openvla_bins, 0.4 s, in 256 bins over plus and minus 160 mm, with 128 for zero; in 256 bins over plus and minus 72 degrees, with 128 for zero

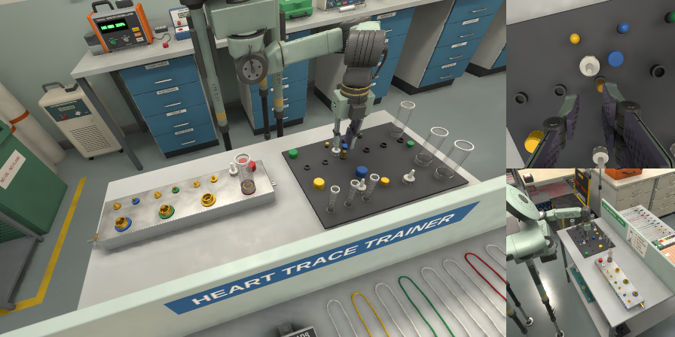R 258 -80 653, 10 70 71, 99 -11 -3, 24. Base. Camera 521, -11 -69 -71

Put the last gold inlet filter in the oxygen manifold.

136 132 136 129 129 128 51 128 128 128
